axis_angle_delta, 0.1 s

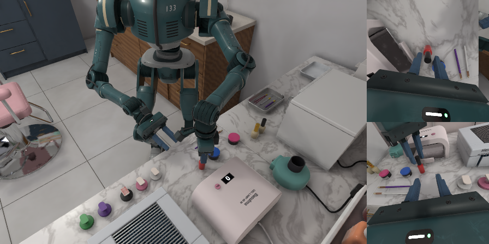R 553 101 75, 54 77 -35, 82 -57 1, 40. L 599 222 72, -1 0 -100, -99 -14 1, 30. Camera 1078 203 714, -71 -7 -71, -9 100 -1

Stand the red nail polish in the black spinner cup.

right position: -1.1 -4.7 1.4; rotation: 0.50 0.20 0.84 0.3
left position: 0.1 -0.1 0.0; rotation: 0.02 -0.01 1.00 25.0
